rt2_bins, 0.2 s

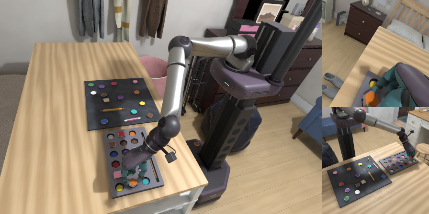R 676 361 940, 6 21 -98, 100 -3 5, 15, tips 15 26 125, 15 66 126, 6 45 64, -11 42 57, -22 41 52. Base. Camera 788 699 1591, -34 -69 -64, -93 33 14

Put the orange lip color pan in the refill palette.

0 128 128 124 128 128 128 255 128 128 128 128 128 128 128 128 128 128 128 128 128 128 128 128 128 128
